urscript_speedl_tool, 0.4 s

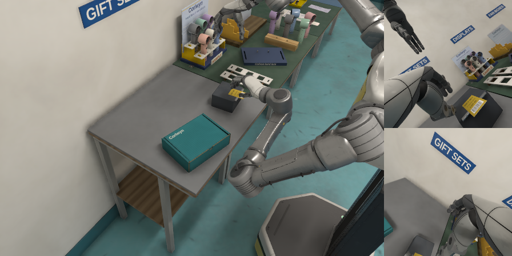R 146 586 1095, 0 100 0, -83 0 56, 92, tips 10 -3 134, 24 105 135, 7 105 135, -11 106 131. L 210 826 1045, -46 75 47, 46 66 -59, 29, tips 15 -28 135, 25 -74 135, 7 -73 136, -12 -75 131. Base. Camera 963, 0 71 70, 100 0 0

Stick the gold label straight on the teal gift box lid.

speedl(in_tool([-0.002, 0.000, 0.000, 0.00, 0.01, 0.00]), a=5) # right
rq_move(29) # right
set_thumb([0.000, 0.000, 0.000]) # right
set_index([0.000, 0.000, 0.000]) # right
set_middle([0.000, 0.000, 0.000]) # right
set_ring([0.000, 0.000, 0.000]) # right
speedl(in_tool([0.106, 0.083, -0.043, 0.26, -0.14, -0.31]), a=5) # left
rq_move(182) # left
set_thumb([0.000, 0.000, 0.000]) # left
set_index([0.000, 0.000, 0.000]) # left
set_middle([0.000, 0.000, 0.000]) # left
set_ring([0.000, 0.000, 0.000]) # left
set_base([0.000, 0.000, 0.000])
